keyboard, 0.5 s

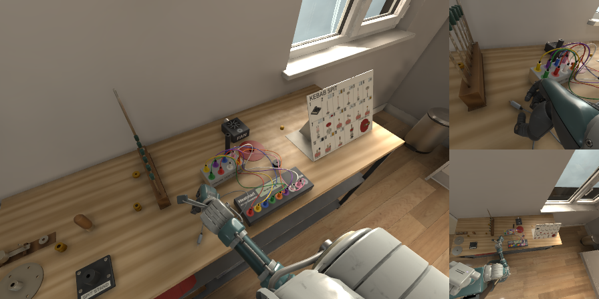R -109 699 350, -49 87 9, 19 0 98, 15, tips 18 26 106, 17 68 107, 7 43 74, -10 40 66, -22 39 59. Base. Camera 741, 0 75 66, 100 0 0

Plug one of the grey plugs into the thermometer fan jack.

> d1 f11 s1 e5 j1
